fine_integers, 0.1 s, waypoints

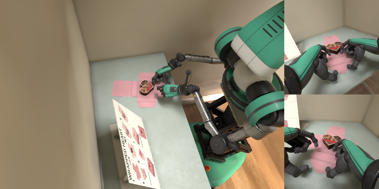R 385 -288 15, 21 55 -81, 97 -23 10, 46, tips 12 3 116, 15 85 118, 6 44 74, -10 40 66, -21 39 59. L 369 -227 43, 12 -49 -86, -97 11 -20, 41, tips 15 -9 117, 15 -85 118, 6 -44 75, -10 -40 66, -21 -39 59. Base. Camera 667 625 1263, -10 -56 -82, -99 17 0
38506,-28800,1495,-21073,-17296,-7717,4644,1197,294,11564,1507,8514,11814,591,4363,7387,-1012,4011,6579,-2120,3923,5926,36944,-22660,4285,18287,-21540,6886,4087,1494,-874,11682,1536,-8547,11815,584,-4373,7468,-996,-4008,6647,-2144,-3866,5933,0,0,0

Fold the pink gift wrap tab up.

38345,-28803,964,-21049,-17508,-7704,5300,798,-356,11474,1505,8474,11767,590,4362,7377,-1020,4007,6570,-2103,3919,5742,36941,-22836,4252,18303,-21518,6948,4038,1481,-818,11667,1539,-8550,11812,583,-4374,7411,-1084,-4020,6608,-2090,-3867,5999,-10,15,4
